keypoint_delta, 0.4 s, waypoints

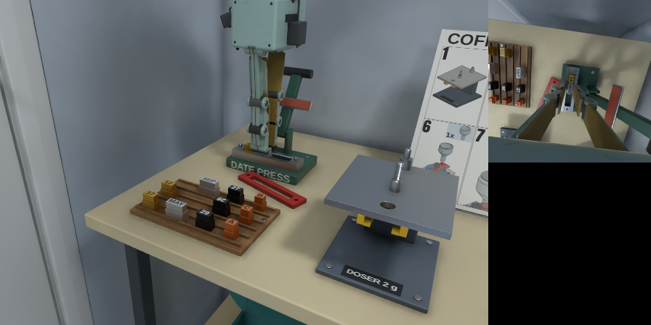R 44 252 667, 0 100 0, 50 0 86, 24. Camera 324, 1 42 91, 100 -2 0

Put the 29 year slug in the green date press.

R443489358500500500500500500
